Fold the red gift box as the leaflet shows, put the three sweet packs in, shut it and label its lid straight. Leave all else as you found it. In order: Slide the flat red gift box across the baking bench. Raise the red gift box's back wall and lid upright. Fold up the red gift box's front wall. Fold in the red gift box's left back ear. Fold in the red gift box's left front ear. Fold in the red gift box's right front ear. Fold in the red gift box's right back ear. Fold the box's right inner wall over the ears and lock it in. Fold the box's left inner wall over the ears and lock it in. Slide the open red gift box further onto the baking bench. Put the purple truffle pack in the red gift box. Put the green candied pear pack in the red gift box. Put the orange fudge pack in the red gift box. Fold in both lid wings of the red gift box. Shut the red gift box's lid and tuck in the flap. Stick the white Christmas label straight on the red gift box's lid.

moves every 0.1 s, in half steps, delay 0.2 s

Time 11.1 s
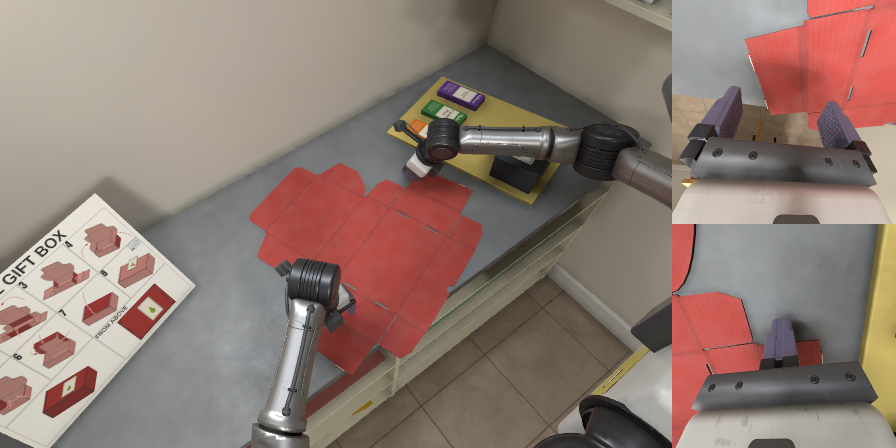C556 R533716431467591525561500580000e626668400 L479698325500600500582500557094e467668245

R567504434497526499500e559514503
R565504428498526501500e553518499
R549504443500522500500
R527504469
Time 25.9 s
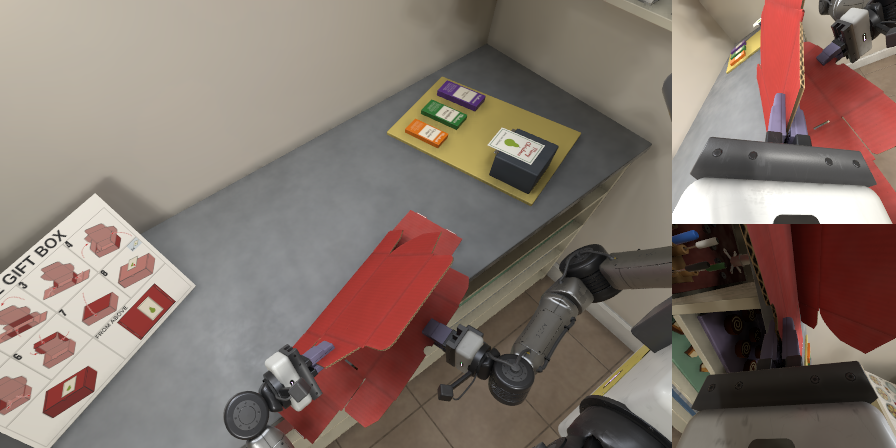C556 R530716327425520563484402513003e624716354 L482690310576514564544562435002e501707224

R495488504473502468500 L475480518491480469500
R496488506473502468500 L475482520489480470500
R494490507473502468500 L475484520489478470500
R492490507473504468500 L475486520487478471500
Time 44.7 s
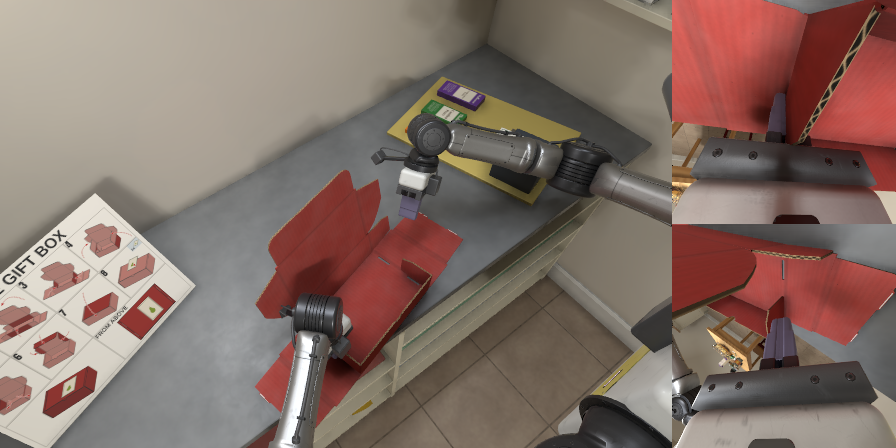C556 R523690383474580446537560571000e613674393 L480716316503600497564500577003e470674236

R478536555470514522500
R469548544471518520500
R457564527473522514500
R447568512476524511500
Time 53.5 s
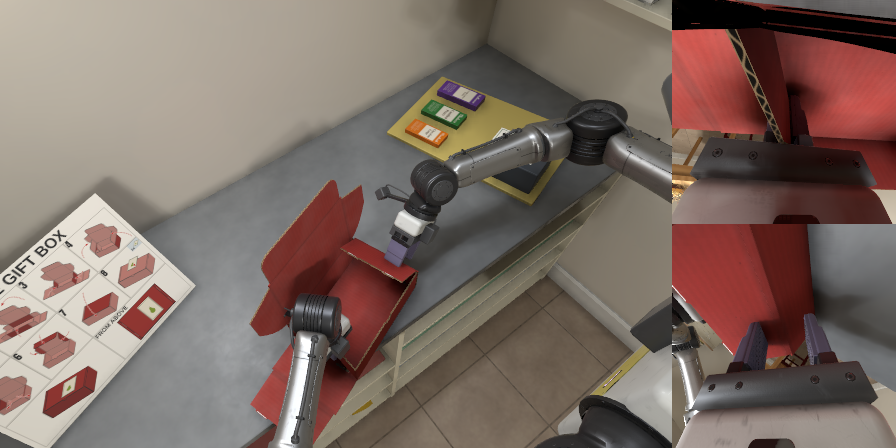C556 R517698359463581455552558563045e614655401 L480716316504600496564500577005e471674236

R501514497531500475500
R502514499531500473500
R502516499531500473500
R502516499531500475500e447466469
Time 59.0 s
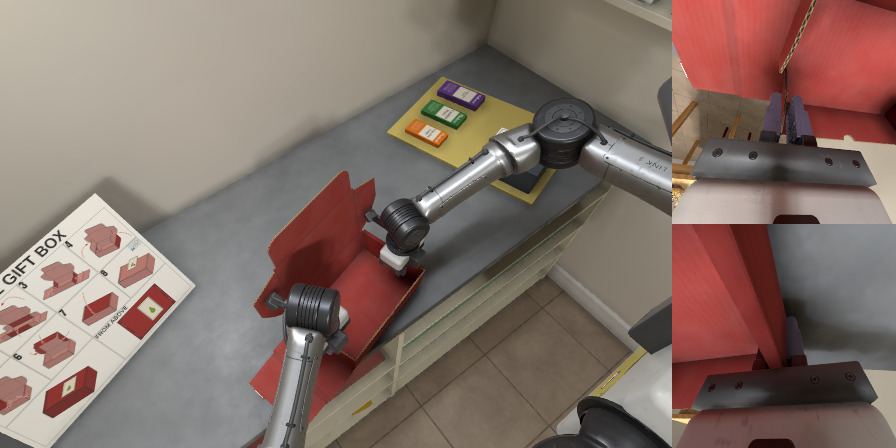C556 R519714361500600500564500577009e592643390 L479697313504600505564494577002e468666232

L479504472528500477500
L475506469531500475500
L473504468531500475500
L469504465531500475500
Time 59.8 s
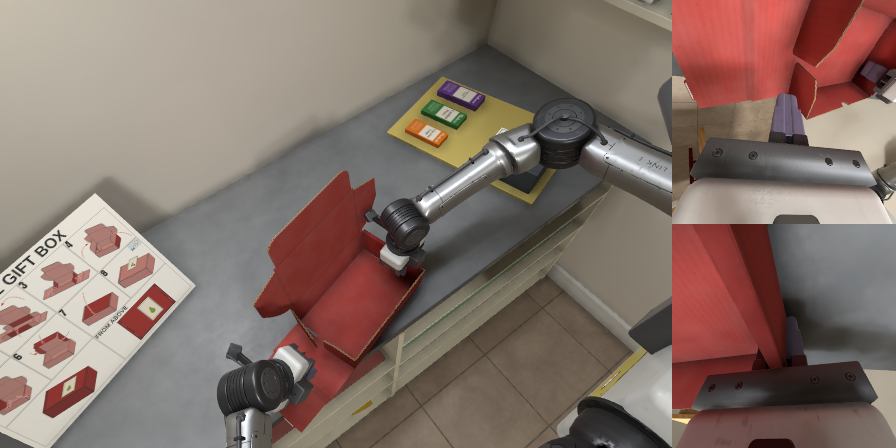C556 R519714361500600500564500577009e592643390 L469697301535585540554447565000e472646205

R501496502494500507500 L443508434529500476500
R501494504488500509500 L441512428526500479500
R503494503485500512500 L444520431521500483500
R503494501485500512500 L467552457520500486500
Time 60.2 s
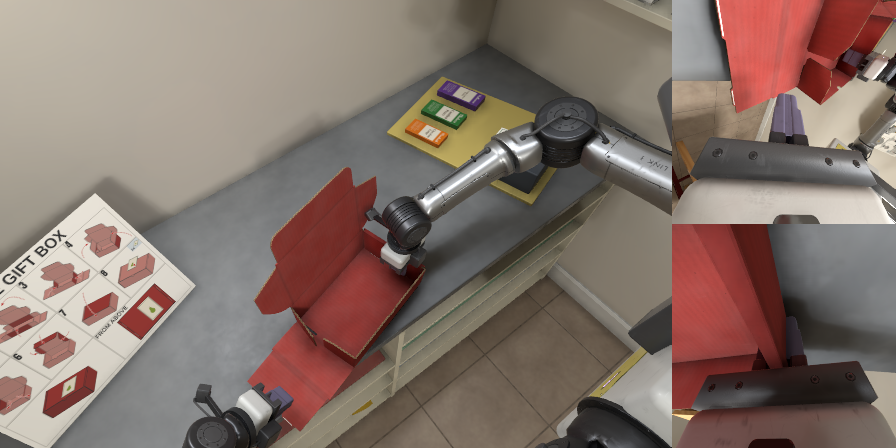C556 R520713362497600496564505577009e594644392 L457699287549565558541424550000e474630201

R501494502488500509500 L491578488518500487500
R501496502493500505500 L507564506
L504526505503500497500
hold
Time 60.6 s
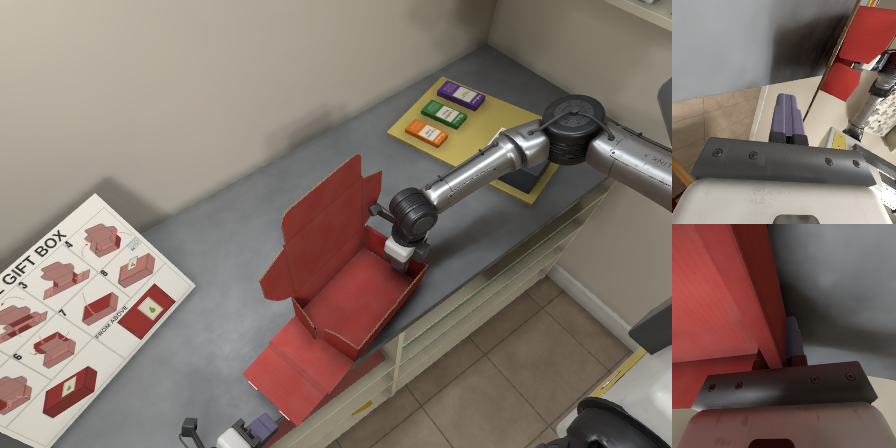C556 R520712362491599488563515576009e598645394 L453710281554554565534416541000e474638201

hold
hold
hold
hold
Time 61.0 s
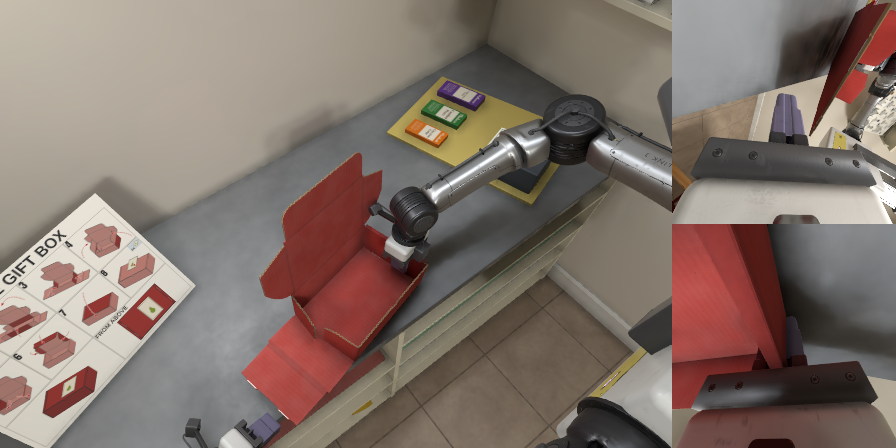C556 R520712362490599488563516576009e599645394 L453711281554553565534415541000e474641202

L501500502
L501500502
hold
hold
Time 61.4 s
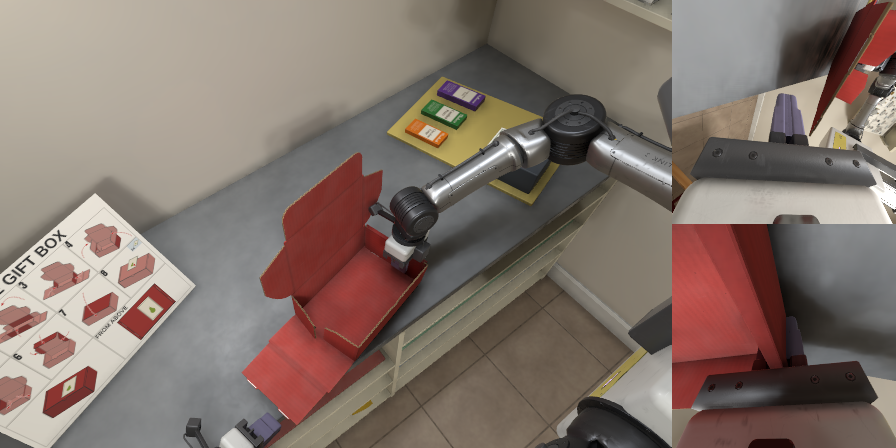C556 R520712362490599488563516576009e599645394 L453711282554553565534415541000e474641202

L527502532
L553498566502500499500
L561478575507500495500
L551454562511500489513
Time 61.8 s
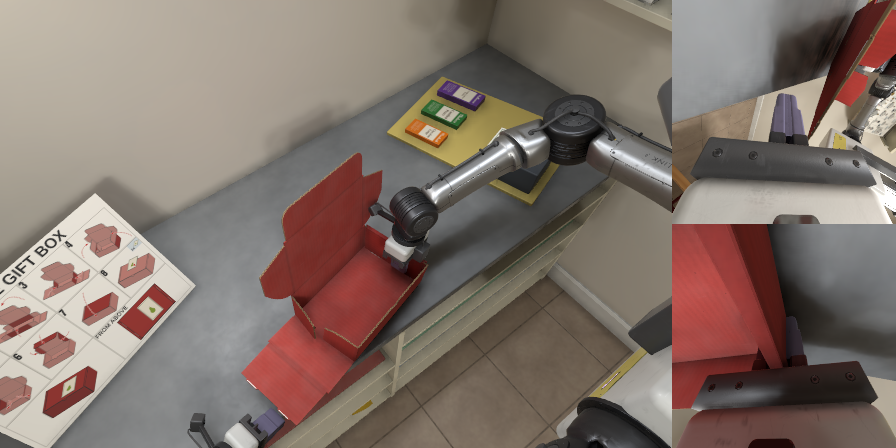C556 R520712362490599488563516576009e599645394 L456711286554553565534415541000e474641202

R497500499502500499500 L544442554515500488500
R497502499507500495500 L548446559517500487525
R496502495509500495500 L555458567516500485500
R492502490507500495500 L561470571517500487540
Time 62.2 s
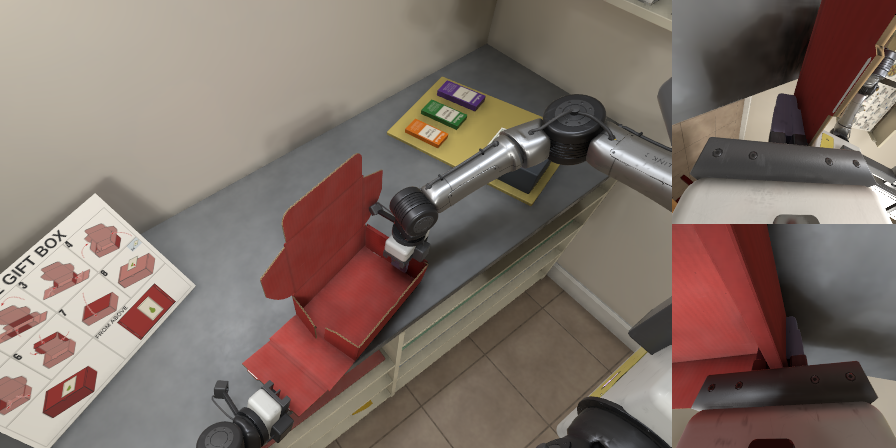C556 R520713363492599490564513576009e598645394 L466702298557544569528410534000e473643203

R495502491507500495500 L555484565511500494536
R496502495508500493500e479488484 L547492555500500500535e497530520
R497502499507500495500 L532498539490500508500e494512519
R497504499505500496500 L521500526482500515500
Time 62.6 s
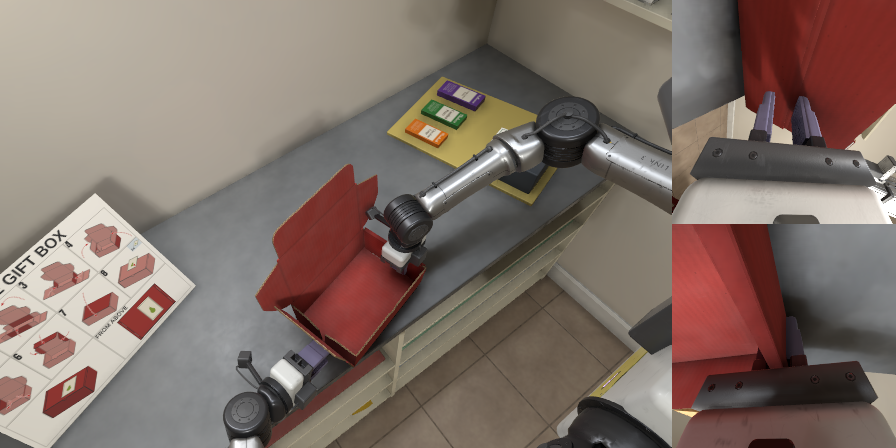C556 R520713361498600497564504577009e593643391 L479697313560535572522406527033e473651206

L513504517475500520500
L511502511472500521500
L507504506471500524500
L507508506469500525500
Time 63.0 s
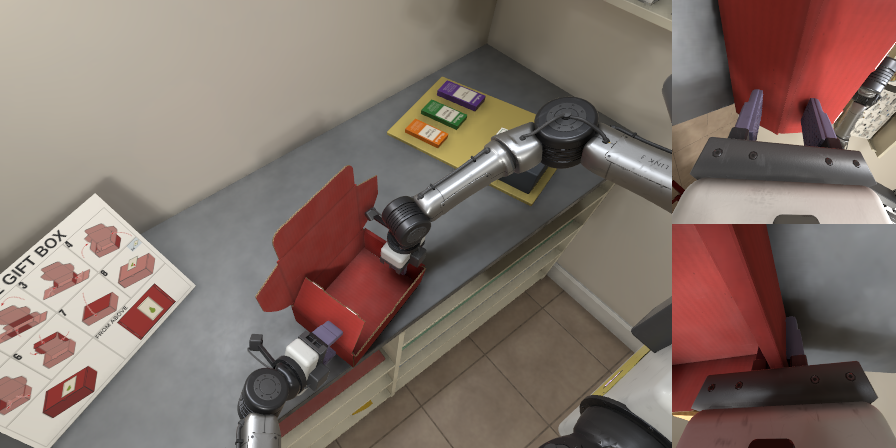C556 R520714362499600498564502577009e593643390 L482697316555550566532414539050e472651209

L504510505469500525497
R499498498500500500500 L503510503469500525495
L503510503469500525500
R499498498 L503512501468500527497
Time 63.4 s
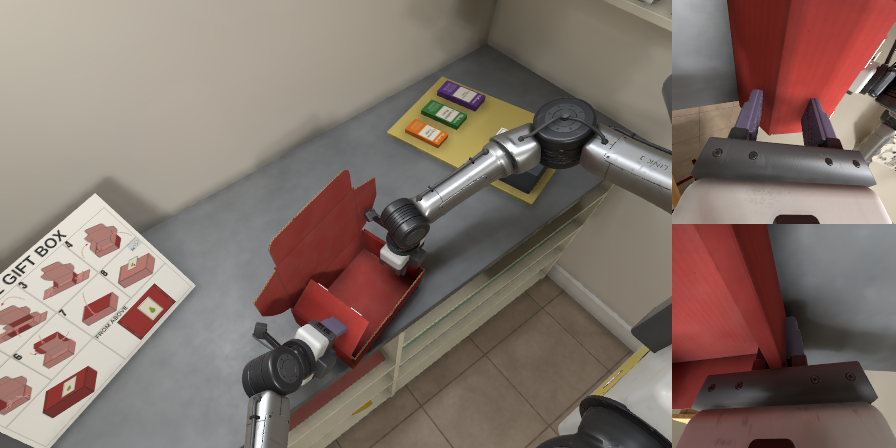C556 R519714362500600500564500577009e592643390 L483698317545572554546430555050e470650212

L503512501469500525500
L500512500469500525500
L500512500467500525500
L500512500467500525500
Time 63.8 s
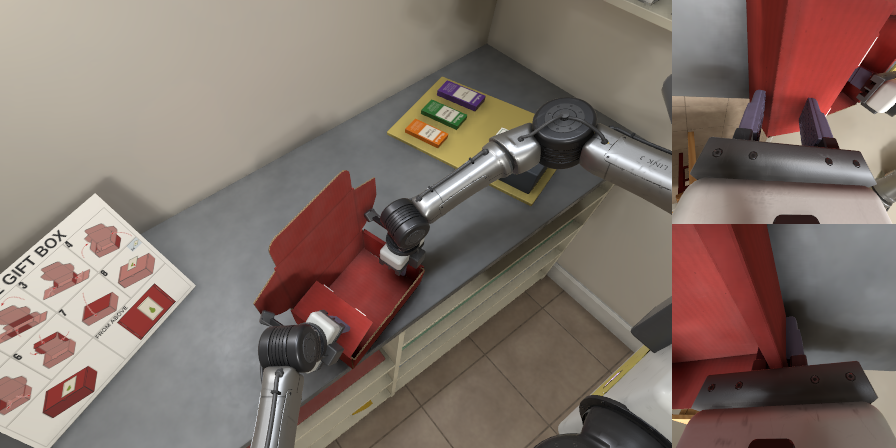C556 R519714362500600500564500577009e592643390 L483699318530588537556452568044e468653218

L502514499469500525500
L502514499469500525500
L502516499469500525500
L500516500471500524500
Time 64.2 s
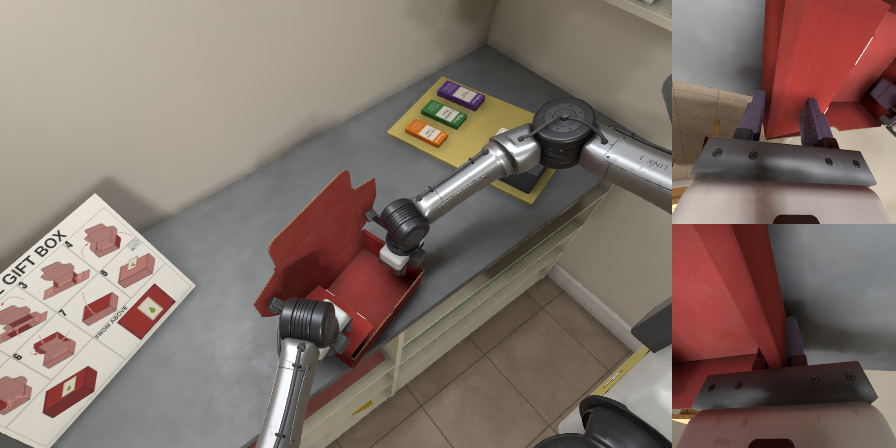C556 R519714361500600500564500577009e592643390 L483701318511598514563482576044e466659231

L499512498479500517500
hold
hold
hold
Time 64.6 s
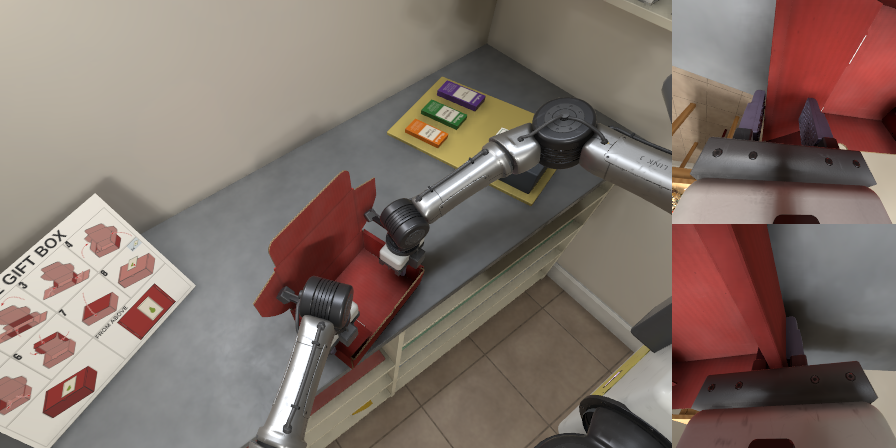C556 R519714361500600500564500577009e592643390 L483703319500600500564500577044e465662239

L499516496497500499497
L498528494499500498494
L498536494
L497536493498500501491
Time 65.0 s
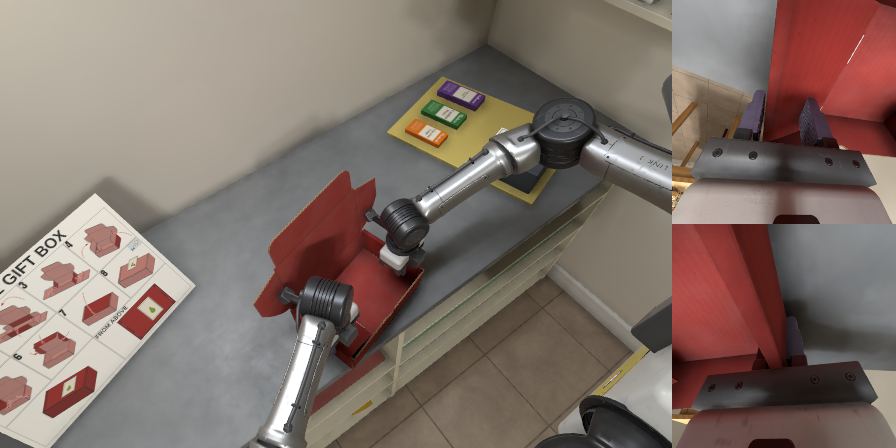C556 R519714361500600500564500577009e592643390 L483704318500600500564500577044e465662239

L497538493
L498536494500500500490
L497524493499500498467
L500512496
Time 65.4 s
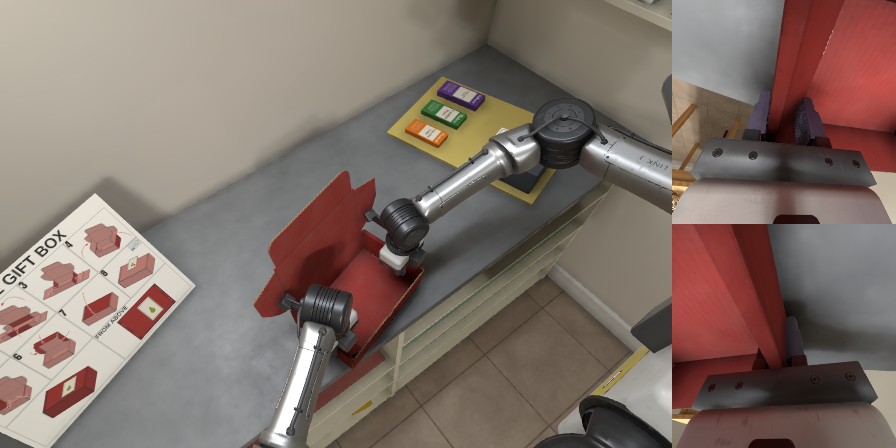C556 R519714362500600500564500577009e592643390 L482710318499600500564500577030e466664238

L500508494
L499506492
L497504493
L497502493
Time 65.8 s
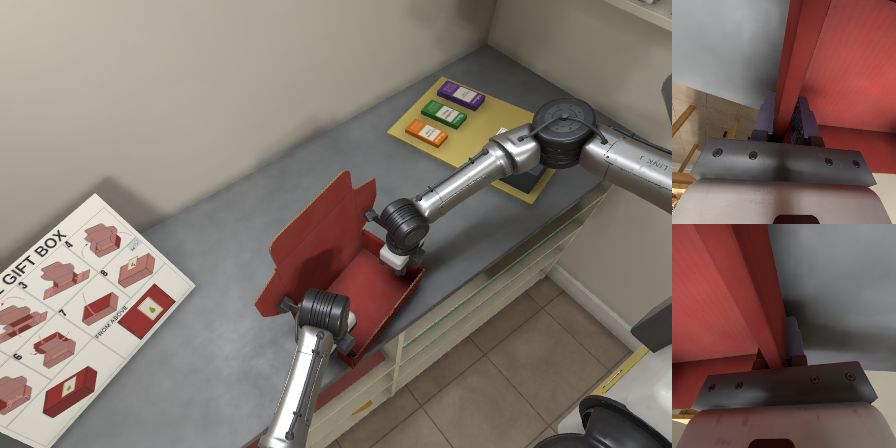C556 R519714362500600500564500577009e592643390 L482711317500600501564499577022e466664236

L496500491
L495498491
hold
hold
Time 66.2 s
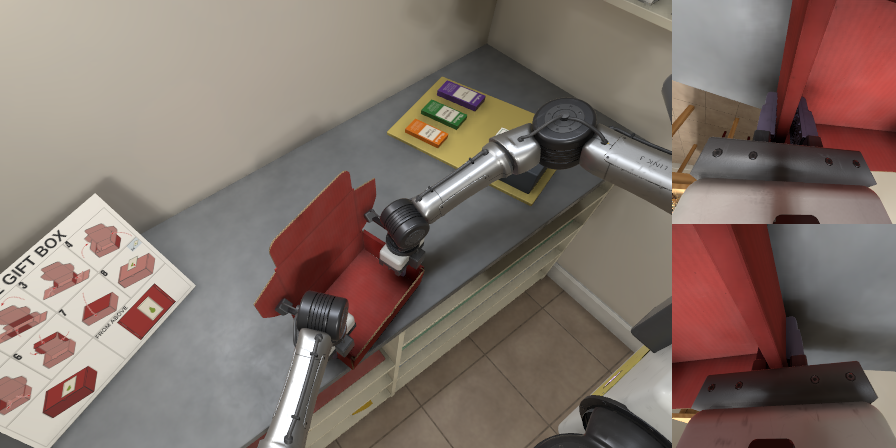C556 R519714361500600499564501577009e592643390 L481711316501600502564498577019e466663235

hold
hold
hold
L502512499498500501497
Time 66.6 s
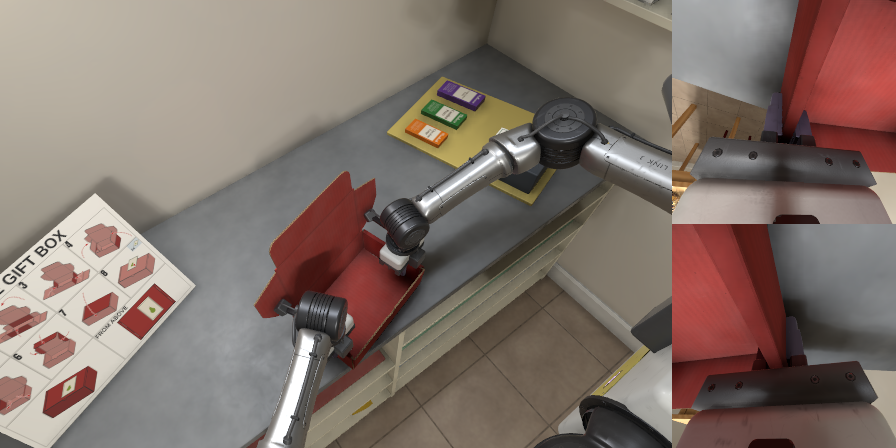C556 R519714361500600500564500577009e592643390 L481710315500600500564499577009e466663235

L502522499
L502530499
L502538499e503508501
L502542499500500500507e503508501
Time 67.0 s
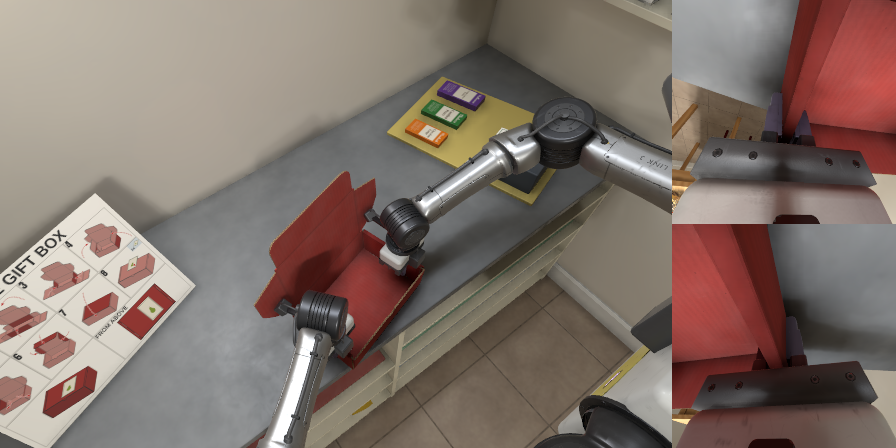C556 R519714361500600500564500577009e592643390 L481711316500600500564500577010e466663235

L504544499
L503528497
hold
hold
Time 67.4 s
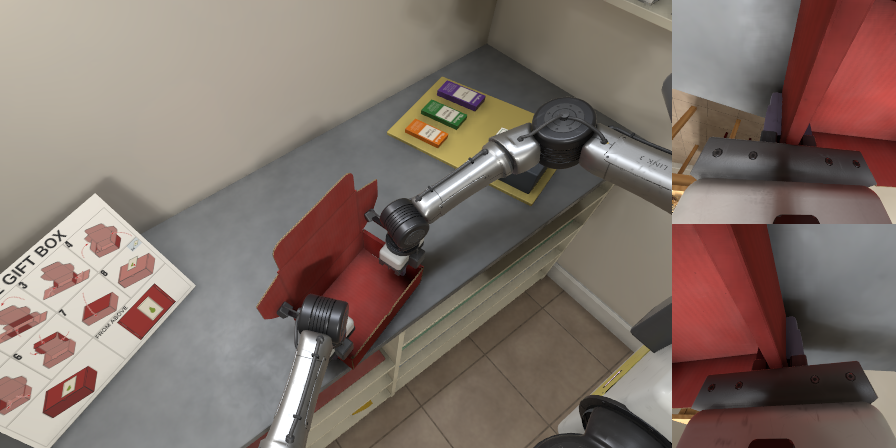C556 R519714362500600500564500577009e592643390 L480715316499600501564500577010e466663235

L505524496
L504512499
L504498499
L504496499
L502496499
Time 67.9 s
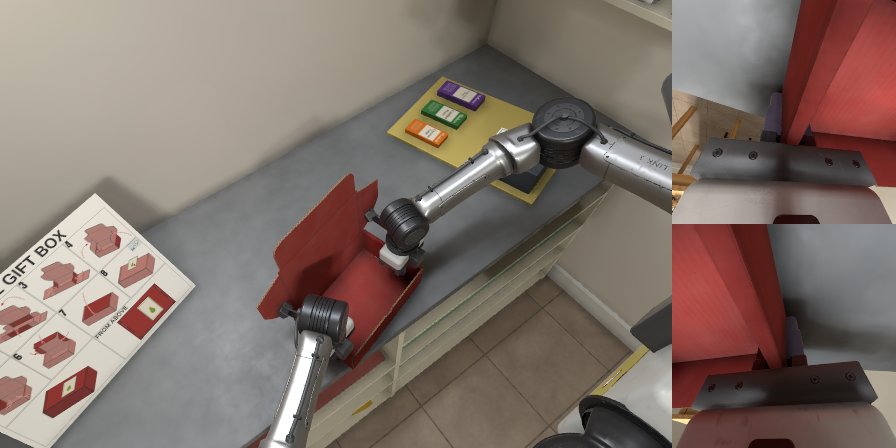C556 R519714362500600500564500577009e592643390 L481715316499600500564500577010e466663235

hold
L500498500
B501500500
B508500502
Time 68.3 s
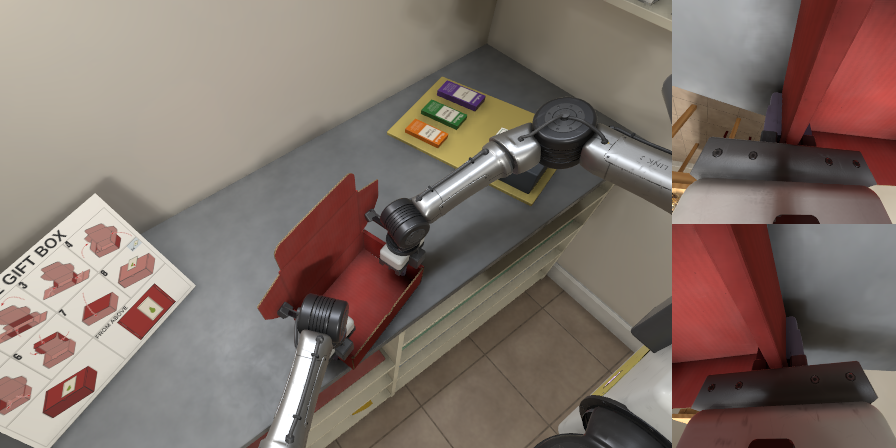C556 R519714361500600500564500577009e592643390 L481714315500600500564500577009e466663235

B521500506
B537500510
B550499513
B558498515
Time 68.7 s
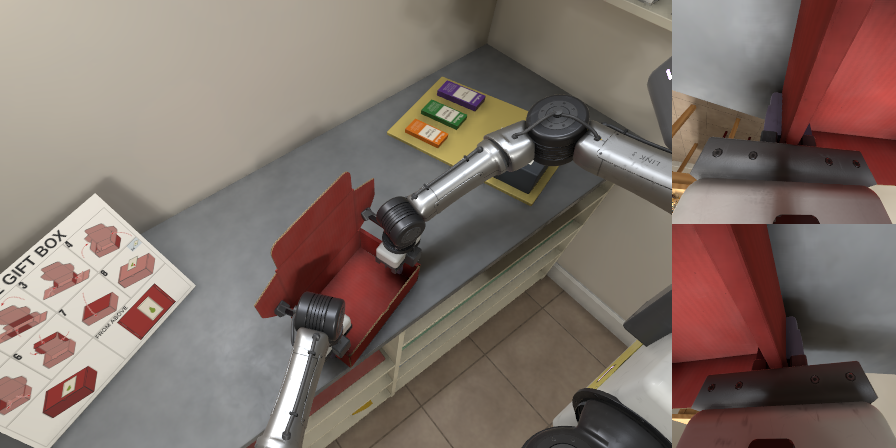C556 R516714364500600500563500578009e589642392 L478714318500600500563500578009e465663237

B562498517
B561498517
B555497515
B545496512
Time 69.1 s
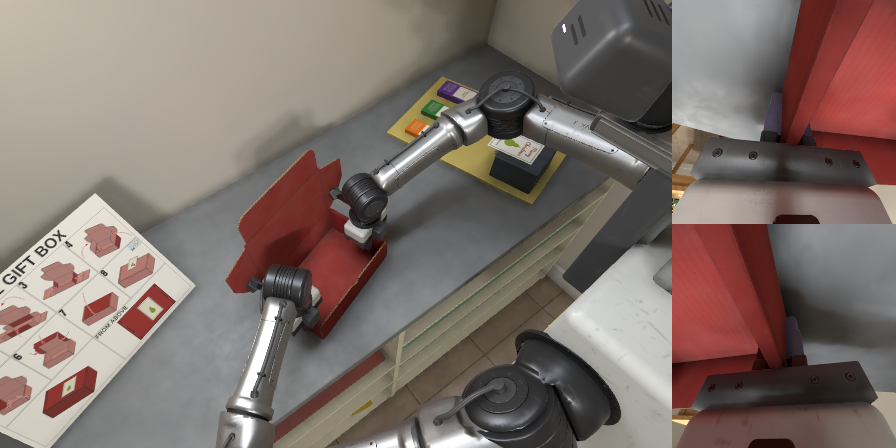C556 R498714381500600500559500580009e572643410 L462714333500600500559500581009e454663250

B531497508
B515499504
hold
hold
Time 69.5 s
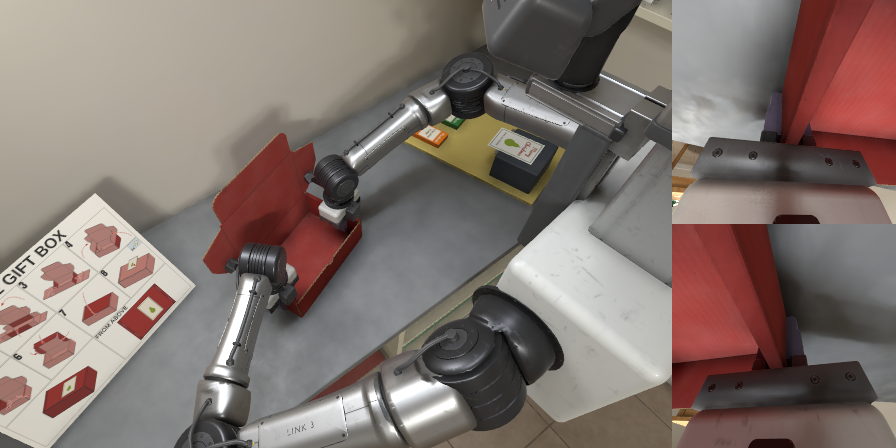C556 R486714393500600500557500582009e557643426 L451714343500600500557500582009e445663261

hold
hold
hold
hold
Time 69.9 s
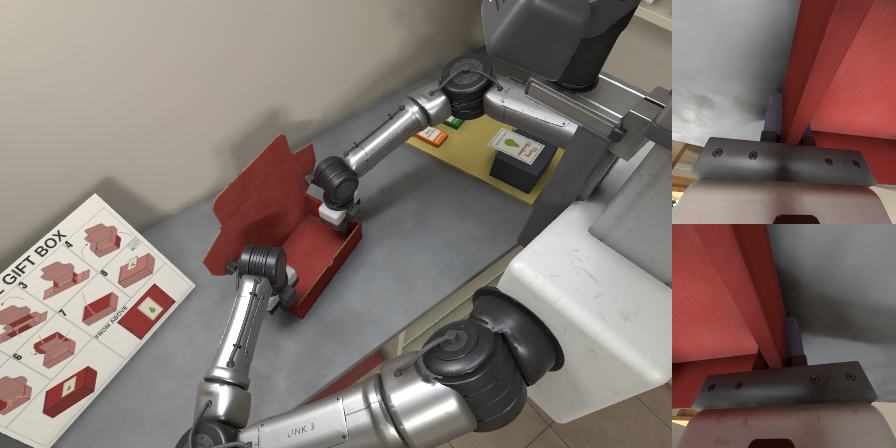C556 R486714391500600500557500582009e556643426 L452714342500600500557500582009e444663261

hold
R500500500500500500500e503508501
Re510536503
Re516562503
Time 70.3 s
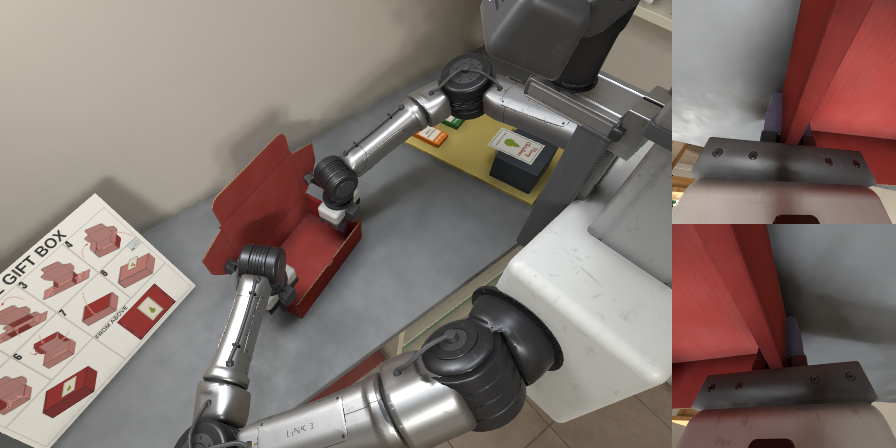C556 R486714392500600500557500582009e556643426 L452714343500600500557500582009e444663261

Re516576498
Re517574494
Re515572488
Re513572482
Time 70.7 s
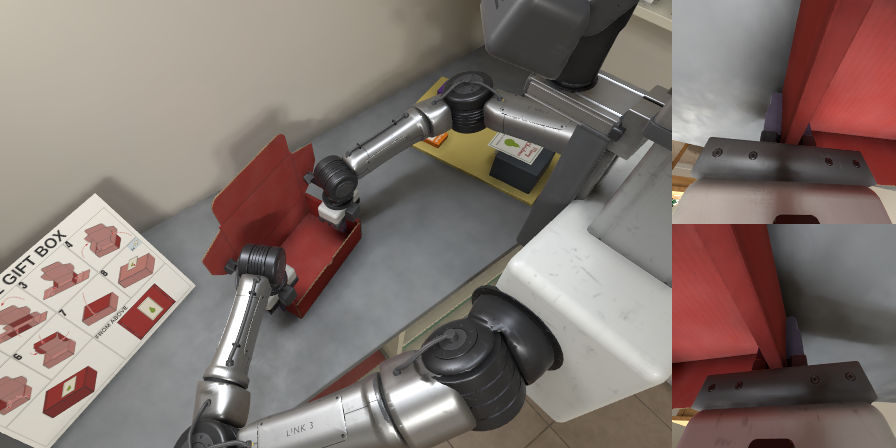C556 R486714392500600500557500582009e559653427 L452714342500600500557500582009e444663261

Re513572478
Re509566473
hold
hold
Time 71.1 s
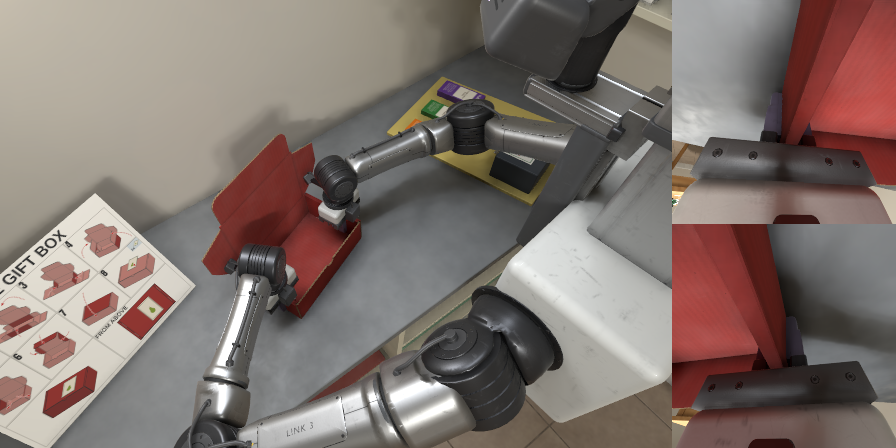C556 R486714392500600500557500582009e562671422 L452714343500600500557500582010e444663261

Re499506496
hold
hold
R500500500500500500510 L500500500500500500490
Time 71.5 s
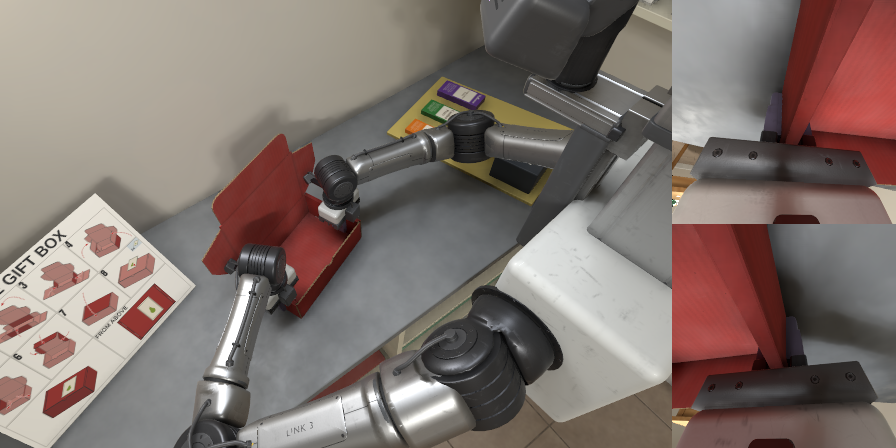C556 R486714392500600500557500582009e562673421 L452714343500600500557500582009e444663261

R500500500500500500504
R500500500500500500517
hold
hold
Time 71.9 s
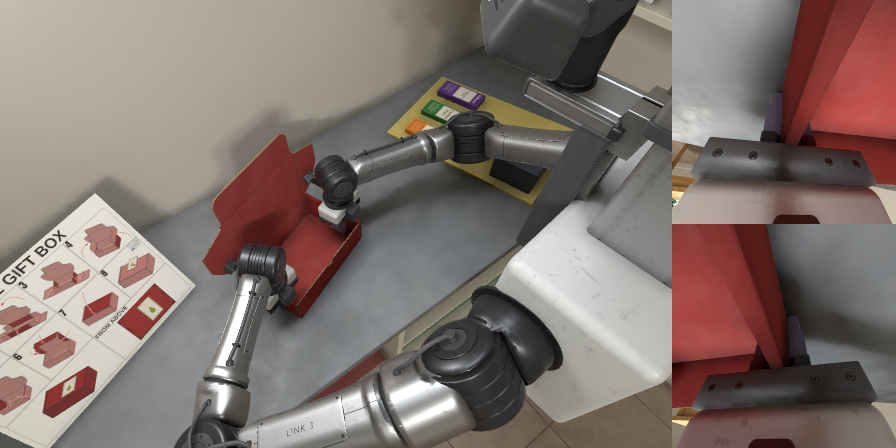C556 R486714392500600500557500582018e562673421 L452714343500600500557500582009e444663261

hold
R500490500500500500508
R500454500
R499418503500500500507 L500496506
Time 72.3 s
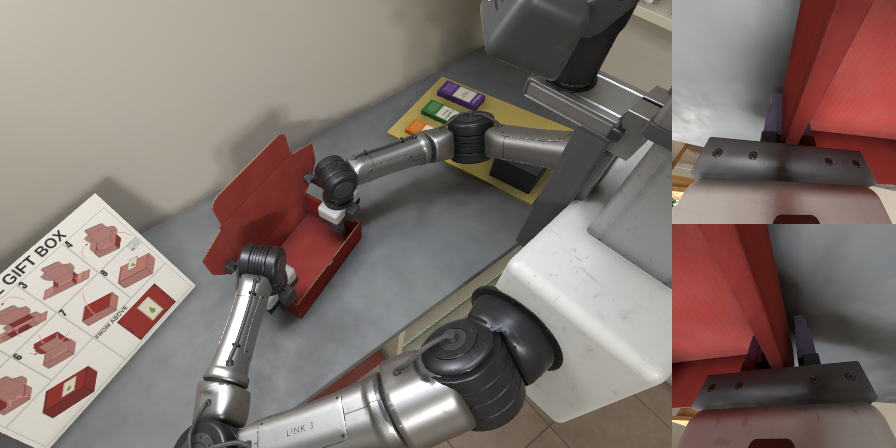C556 R486713392500600500557500582034e562673421 L452714342500600500557500582009e444663261

R505408513e494446524 L501488530500504500500
R516424526502500499508e507440536 L502484555500508500500
R532448550e528450547 L506488573502512499500
R545470568499500498508 L507494574502512499500
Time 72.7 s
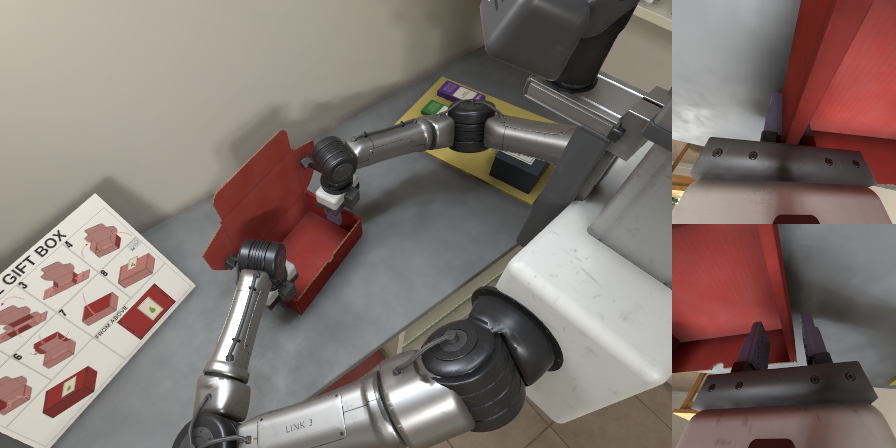C556 R487697394500600500557500582049e562663426 L452712348500600499559500581009e443665267

R554484580 L507500574501512502500
R557492583500502500504 L505502575501512502500
R562494584500506500500 L506504577502512499500
R565496582497510499500 L505504571502510499500
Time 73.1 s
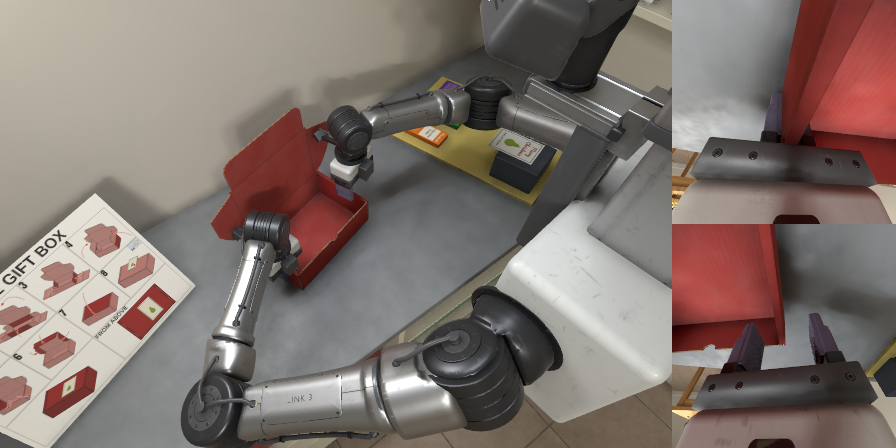C556 R496692407500600500557500582060e570660433 L453712361500600499565501576009e443668279

R567500581496514500500 L504508556502510499500
R568500579496514500503 L503512537
R568500579497514499500 L502510516
R568500577498514501500
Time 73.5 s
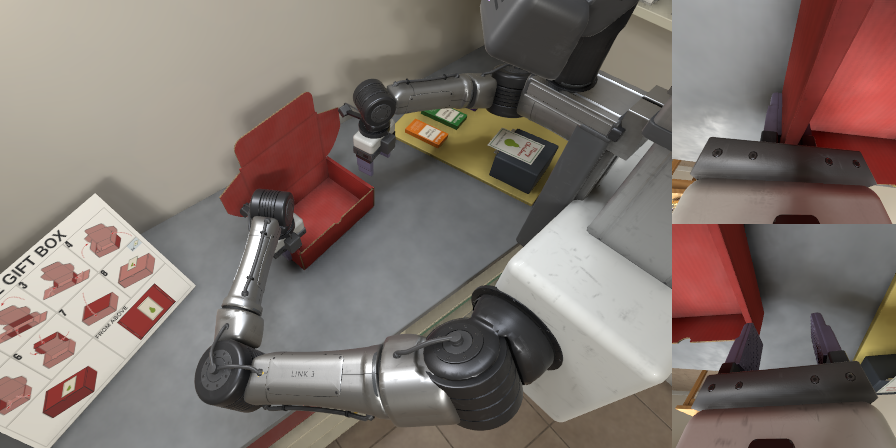C556 R510692424500600498563502578064e586660442 L454713375500600500571500571009e445671293

R568502579498512501500e577490522
R568500579498510501503e578486520
R568498579498508501500
R568500579498508501500
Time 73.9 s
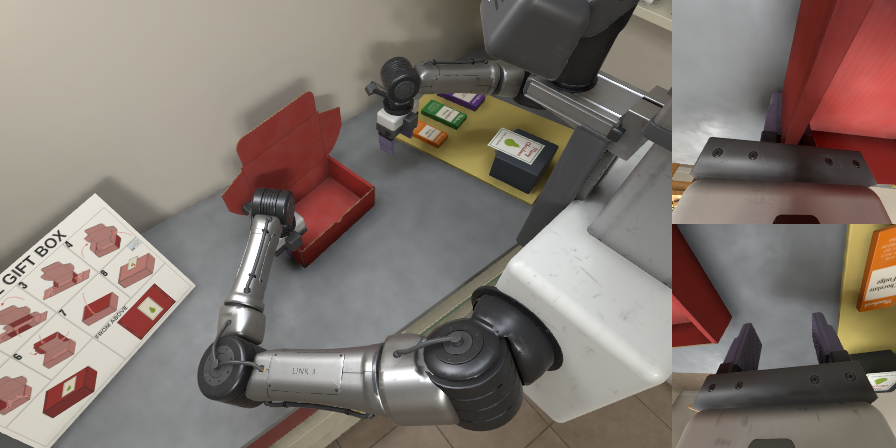C556 R524692440499600496570503572067e603660447 L454714376500600500571500571009e445672295

R568500579
R569500581500504500503
R569500581
R568500579502500499500
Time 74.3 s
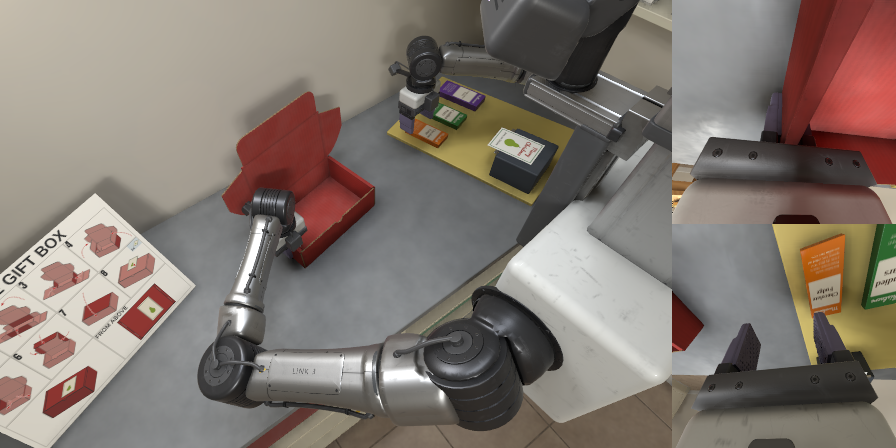C556 R539692456498600495573504569070e618658449 L454714376500600500571500571009e445672295

R568500579
R568500579502498499503
R568500579504494499500e542480499
R568500579504492499500
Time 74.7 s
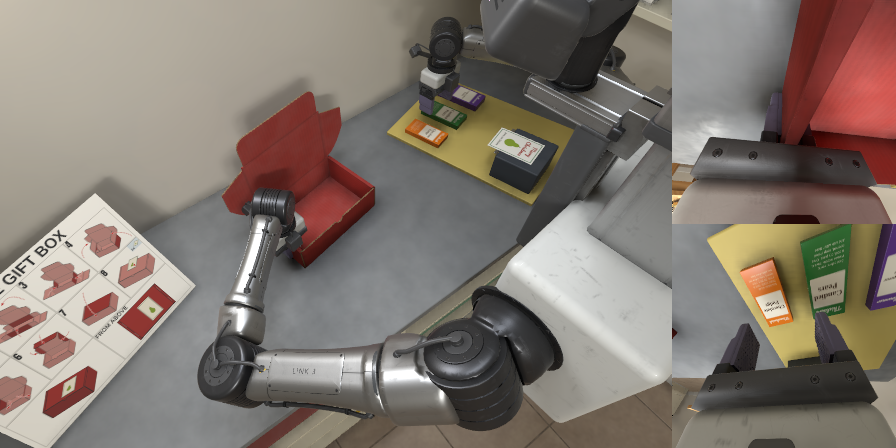C556 R555692475499600496573504569073e632655449 L454714376500600500571500571009e445672295

R568498579504492499500
R568498579504492499503
R569498581504490499500
R562500573504488499500
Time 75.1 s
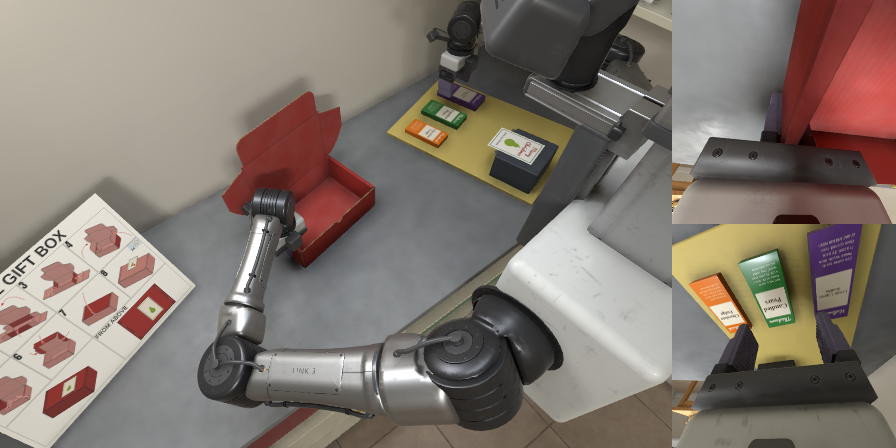C556 R568692489500600498569502572076e637652449 L454714376500600500571500571009e445671295

R539500545
hold
hold
hold
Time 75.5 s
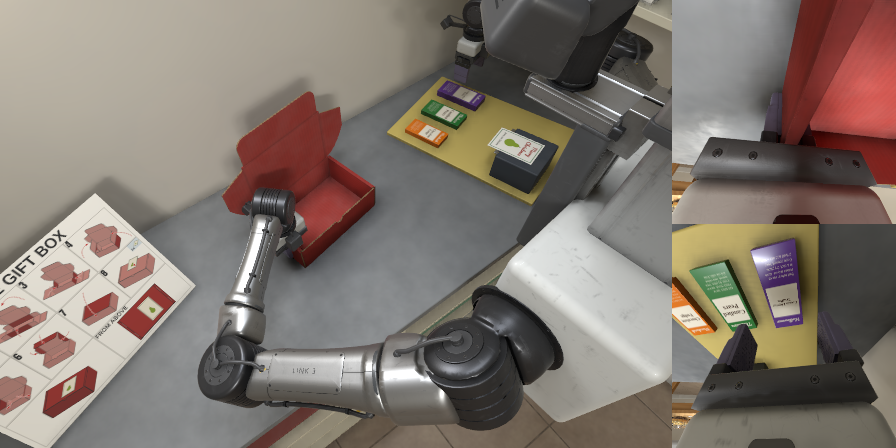C556 R578691501500600499565500576076e640650449 L455714376500600500571500571009e445671295

R500500500
hold
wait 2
R493536505 L500498500
R488570509500498500500
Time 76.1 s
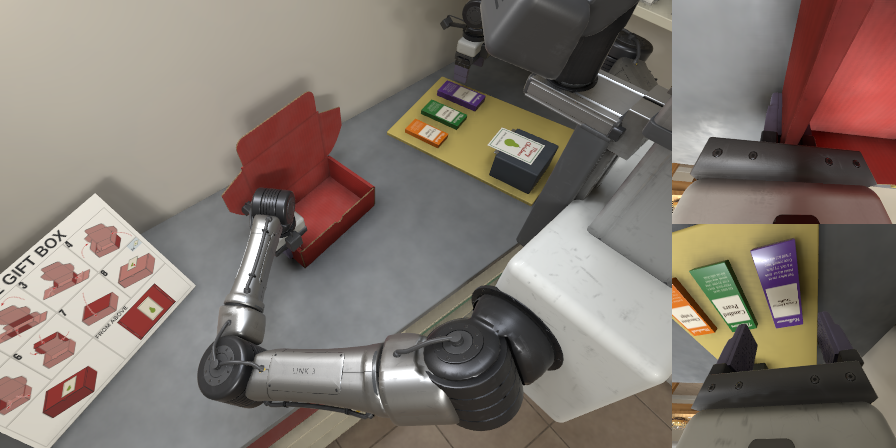C556 R578692501500600500565500576076e640650449 L454714376500600500571500571009e445671295

R489584506
R493572505501500502496
R497564503e492520497
R501556502502500499500
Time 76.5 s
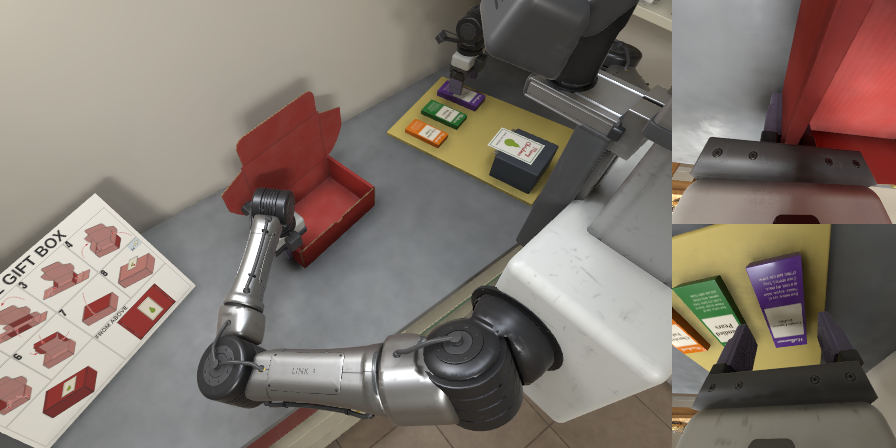C556 R576705502500600499564500577076e637655448 L454714376500600500571500571009e445671295

R500536500
hold
hold
R500498500500500500460
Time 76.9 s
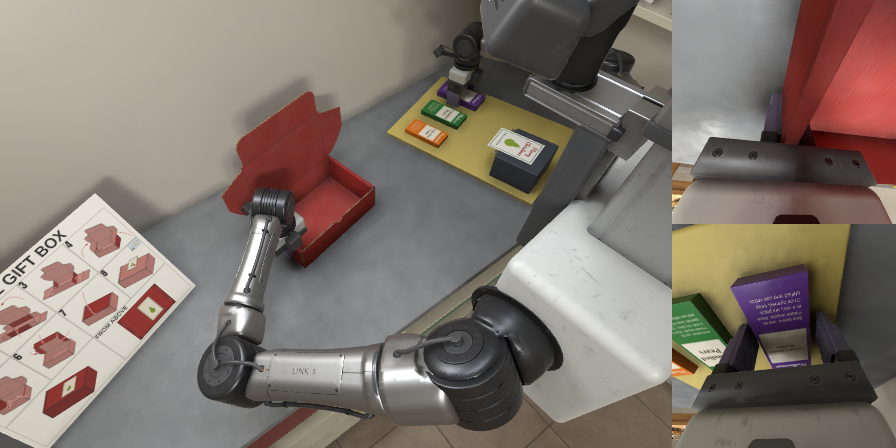C556 R576714502501600500564500577072e636659448 L454714376500600500571500571009e445671295

R500498500500500500460
R500500500500500500460
R500500500500500500460
R500500500500500500490
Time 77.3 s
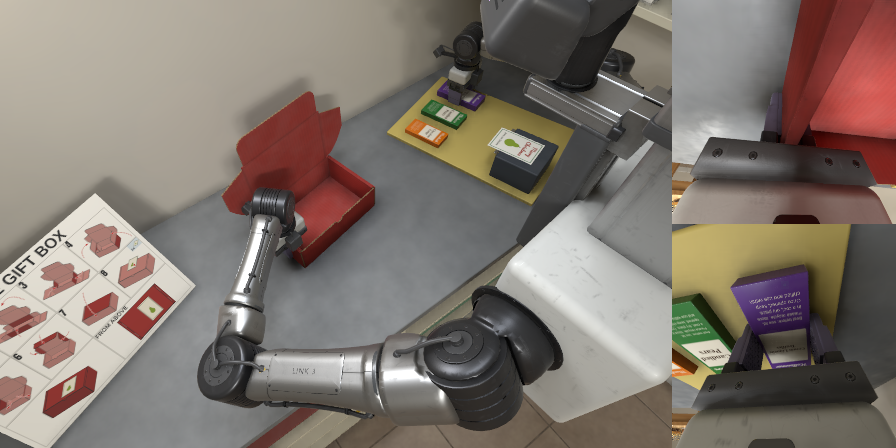C556 R576714502501600500564500577056e636659448 L454714376500600500571500571009e445671295

R500500500500500500490
R500500500500500500490
hold
R500494500
R500468500
R499438503
R499422503
R500422500
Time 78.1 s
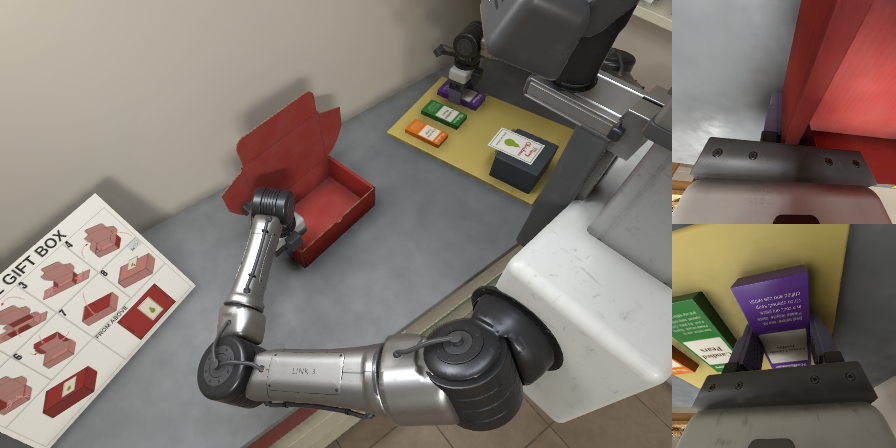C556 R576712502501600500564500577055e636658448 L454714376500600500571500571009e445671295

R500422500
R500428500
R500454500
R500482500
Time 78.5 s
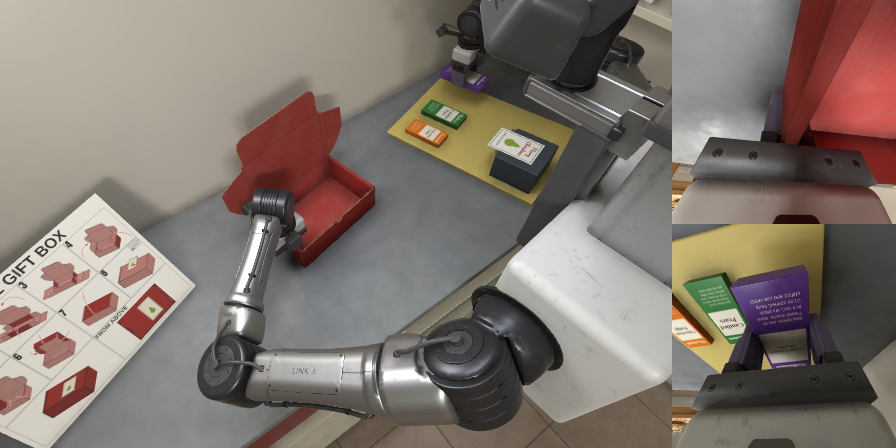C556 R576696503500600500564500577055e638652449 L454714376500600500571500571009e445671295

hold
hold
R472498470500486500500e498496501
R442498438500472500500
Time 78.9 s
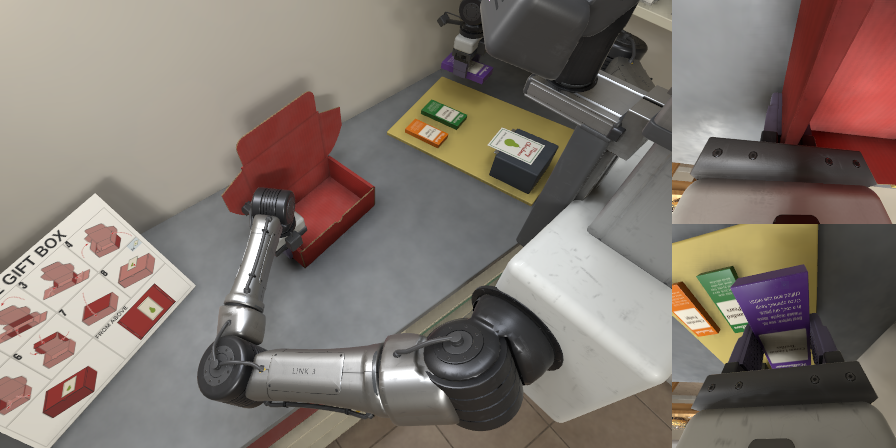C556 R576690502501600500564500577055e638650449 L454714376500600500571500571009e445671295

R425498421500464500500
R427500421498464501500
R430498422498464501500
R430498424500464500500
